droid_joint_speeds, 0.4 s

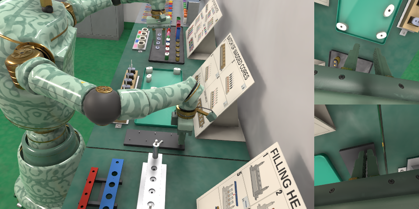R joints 109 46 -106 83 124 -95 73, 583 -304 35, -1 -1 -100, -14 -99 1, 5. L joints 113 49 -86 99 -118 112 -81, 542 233 170, 7 -12 -99, -99 8 -8, 30. Torso joints 225. Base. Camera 411 -941 678, 10 79 -60, 100 -8 5

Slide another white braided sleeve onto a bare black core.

[0.07, 0.01, 0.01, 0.01, 0.07, -0.09, 0.03, 0.94, 0.00, 0.00, 0.00, 0.00, 0.00, 0.00, 0.00, 0.72, 0.000, 0.000, 0.000, 0.000]
